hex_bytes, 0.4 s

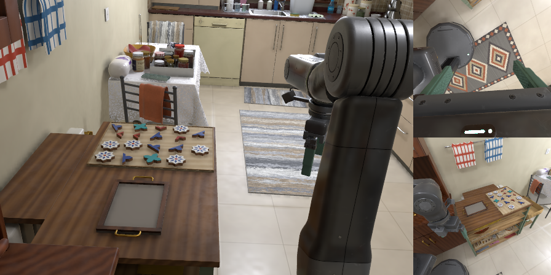R 285 457 831, 0 100 0, 48 0 88, 110. Base. Camera 787, 2 44 90, 100 -5 0

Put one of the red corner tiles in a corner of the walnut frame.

80180D80580080080000077D2028B8
